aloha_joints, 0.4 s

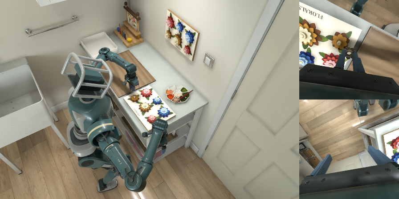R joints 106 81 -86 124 -75 105 -135, 331 -338 182, 0 1 -100, -1 100 1, 110. L joints 82 55 -76 127 91 -99 91, 356 197 101, -1 0 -100, -34 94 0, 21. Torso joints 310. Base. Camera 35 -843 1335, 26 57 -78, 92 -39 2
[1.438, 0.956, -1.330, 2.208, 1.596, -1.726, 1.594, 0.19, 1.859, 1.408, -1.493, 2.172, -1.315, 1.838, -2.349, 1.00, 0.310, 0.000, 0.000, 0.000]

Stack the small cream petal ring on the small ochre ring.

[1.440, 0.922, -1.333, 2.204, 1.590, -1.728, 1.630, 0.14, 1.858, 1.408, -1.493, 2.172, -1.315, 1.837, -2.350, 1.00, 0.310, 0.000, 0.000, 0.000]
